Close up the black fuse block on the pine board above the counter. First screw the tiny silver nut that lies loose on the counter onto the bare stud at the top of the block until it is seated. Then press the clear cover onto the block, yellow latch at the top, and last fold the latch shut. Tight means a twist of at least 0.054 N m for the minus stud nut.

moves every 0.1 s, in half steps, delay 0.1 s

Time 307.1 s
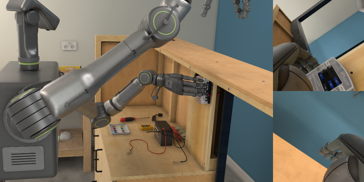C515 R574507553500600500598500519114t518487647i525624648m505625649r485625645l467623622e513518504 L573594625598505518482498598078t521491648i525395649m505395649r485396644l467398630e455640658

L505498497
L503498494t499465495
L501496492
L501498492
L501498494500502502500
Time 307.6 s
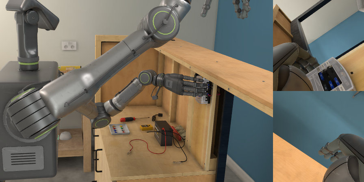C515 R574507553500600500598500519114t518487647i525624648m505625649r485625645l467623622e513518504 L573594624598505518482498598078t521491648i525395649m505396649r485396644l467398630e455640657

L503498496500504502500
L504498499499506504500
L504498499499508504500
L507498497497506504500
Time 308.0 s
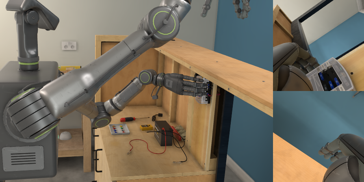C515 R573507553500600500598500519114t518487647i525624648m505625649r485625645l467623622e514518504 L573594624598507516484499599078t520491648i525395649m505396649r485396644l467398630e455639658

L509498497497504504500
L511498498497500504500
L513498498497494504500
L515498496499490504500
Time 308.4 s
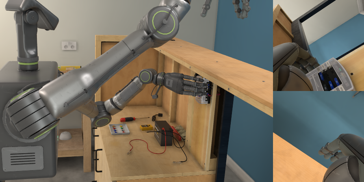C515 R573507553500600500598500519114t518487647i525624648m505625649r485625645l467623622e513518504 L573594624598509517483500598078t520491648i525395649m505395649r486396644l467398630e456639658

L514500498501488504500
L516500501
L516502503504498503500t500464495l500502500
L517502505504506501500
